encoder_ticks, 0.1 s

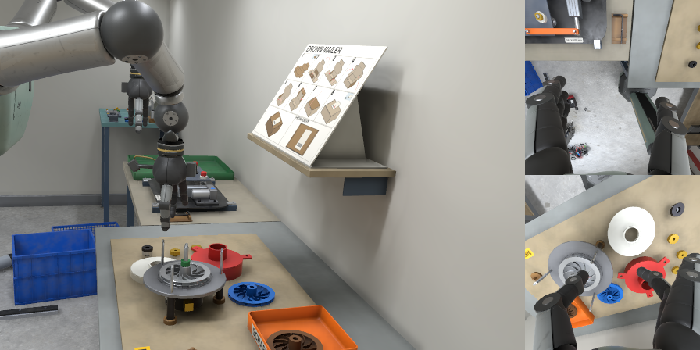R joints 110 30 -115 116 -70 8 97, 464 -134 182, 1 -1 -100, 24 97 -1, 72, tips 0 -45 145, 23 100 132, 0 44 146, -23 100 132. L joints -8 132 7 126 -60 30 -129, 399 392 312, 0 0 -100, 0 -100 0, 126, tips 0 76 145, 23 -74 147, 0 -74 147, -23 -74 147. Torso joints 826. Base. Camera 372 -1280 572, 25 94 -23, 97 -24 8
3296,2394,742,3368,1249,2140,3153,72,0,-45,145,23,100,132,0,44,146,-23,100,132,1954,3548,2131,3485,1365,2392,575,126,0,76,145,23,-74,147,0,-74,147,-23,-74,147,826,0,0,2048

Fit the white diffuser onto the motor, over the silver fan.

3228,2321,746,3344,1274,2085,3245,75,0,-48,145,23,104,128,0,46,146,-23,103,128,1956,3548,2132,3485,1364,2393,575,126,0,76,145,23,-74,147,0,-74,147,-23,-74,147,825,0,0,2048
